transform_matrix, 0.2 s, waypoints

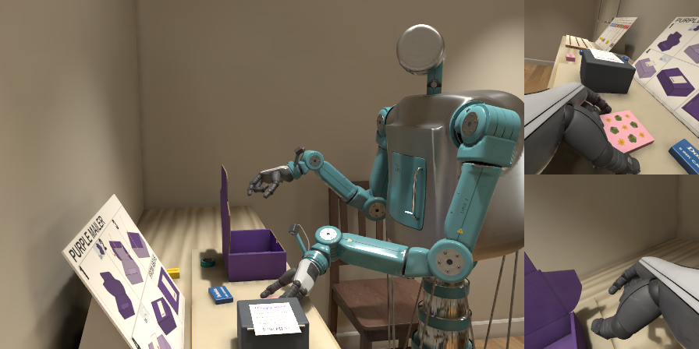R 507 -273 181, 55 60 -57, 74 -67 0, 30, tips 15 16 124, 15 78 125, 6 44 74. L 550 209 23, 82 1 -57, 1 -100 0, 58, tips 16 3 124, 15 -96 125, 6 -44 75. Base. Camera 704 1151 456, -14 -98 -15, -99 15 0
right matrix: 0.386 0.738 0.554 0.507 0.423 -0.675 0.604 -0.273 0.820 0.001 -0.573 0.181; gripper: 0.030; thumb: 0.015 0.016 0.124; index: 0.015 0.078 0.125; middle: 0.006 0.044 0.074
left matrix: 0.566 0.013 0.824 0.550 0.008 -1.000 0.011 0.209 0.824 0.000 -0.566 0.023; gripper: 0.058; thumb: 0.016 0.003 0.124; index: 0.015 -0.096 0.125; middle: 0.006 -0.044 0.075
base: 0.000 0.000 0.000

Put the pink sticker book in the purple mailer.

right matrix: 0.385 0.738 0.554 0.507 0.423 -0.675 0.605 -0.273 0.820 0.002 -0.572 0.181; gripper: 0.031; thumb: 0.015 0.015 0.124; middle: 0.006 0.043 0.075
left matrix: 0.570 0.012 0.821 0.550 0.008 -1.000 0.009 0.209 0.821 0.001 -0.570 0.018; gripper: 0.057; thumb: 0.015 0.003 0.124; index: 0.015 -0.097 0.125
